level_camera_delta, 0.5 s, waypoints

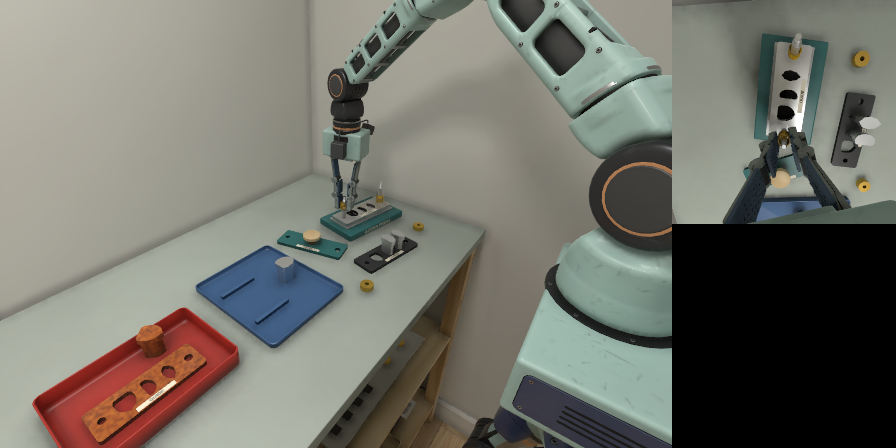R 27 430 824, 0 100 0, 90 0 -44, 19. Base. Camera 514, 1 52 86, 100 -1 0

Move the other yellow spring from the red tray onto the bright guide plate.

R499524499500500500497 B500500500
